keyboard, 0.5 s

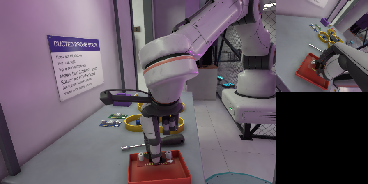R 26 282 408, 0 100 0, -1 0 100, 26, tips 21 40 177, 34 87 178, 9 88 178, -14 61 80, -31 59 72. Base. Camera 1215, -2 25 97, 100 8 0

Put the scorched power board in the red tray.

> f18 s3 x15 thumb 0 -8 2 index 0 3 0 middle 0 3 1
